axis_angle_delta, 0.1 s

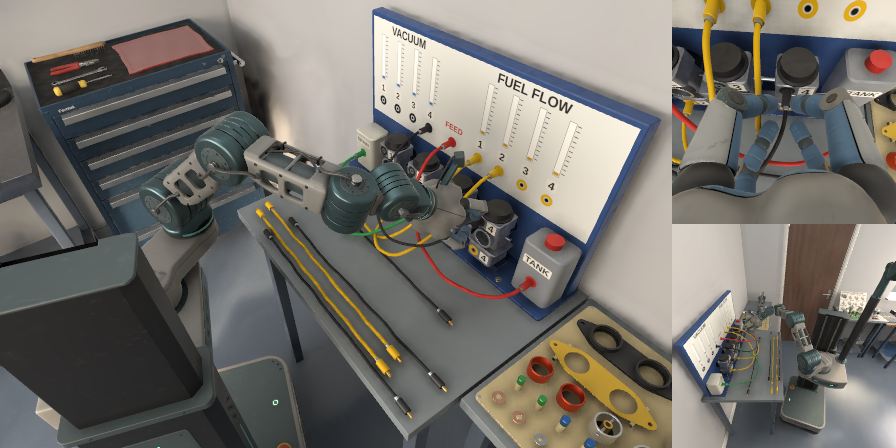R -27 -655 177, 27 -69 -67, -84 17 -51, 28, tips 0 -23 157, 23 0 158, 0 24 158, -24 0 157. Base. Camera -591 -282 800, 70 -14 -70, -26 -96 -7

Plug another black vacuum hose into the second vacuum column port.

position: 0.7 4.0 1.0; rotation: 0.36 0.39 0.84 11.2; gripper: 2.8; thumb: 0.0 0.0 0.1; index: 0.0 0.0 0.0; middle: 0.0 0.0 0.0; ring: 0.0 0.0 0.0
base: 0.0 0.0 -0.1
